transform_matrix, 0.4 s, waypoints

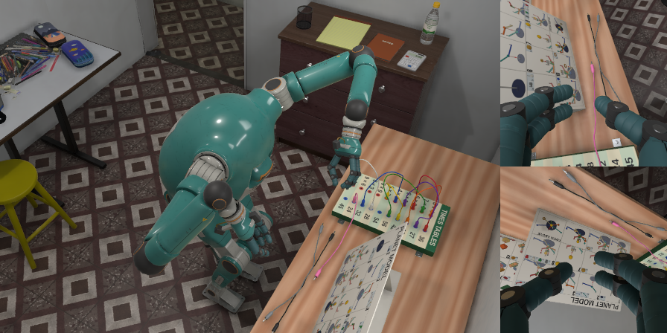R 366 -397 1079, 46 21 -86, -49 87 -5, 22, tips 0 -20 145, 12 19 146, -12 19 146. L 450 -31 1026, 14 -67 -73, -90 22 -38, 22, tips 0 20 145, 12 -19 146, -12 -19 147. Base. Camera 702 -1097 2193, -33 61 -72, 88 48 0
right matrix: -0.743 -0.487 0.459 0.366 -0.441 0.872 0.211 -0.397 -0.503 -0.045 -0.863 1.079; gripper: 0.022; thumb: 0.000 -0.020 0.145; index: 0.012 0.019 0.146; middle: -0.012 0.019 0.146
left matrix: -0.420 -0.896 0.144 0.450 -0.706 0.223 -0.673 -0.031 0.571 -0.384 -0.726 1.026; gripper: 0.022; thumb: 0.000 0.020 0.145; index: 0.012 -0.019 0.146; middle: -0.012 -0.019 0.147
base: 0.000 0.000 0.000

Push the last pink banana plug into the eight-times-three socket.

right matrix: -0.742 -0.488 0.459 0.366 -0.441 0.872 0.213 -0.397 -0.504 -0.045 -0.862 1.079; gripper: 0.023; thumb: 0.000 -0.020 0.146; middle: -0.012 0.018 0.146
left matrix: -0.510 -0.858 0.061 0.471 -0.554 0.273 -0.786 -0.129 0.658 -0.435 -0.615 0.951; thumb: 0.000 0.020 0.146; index: 0.012 -0.018 0.146
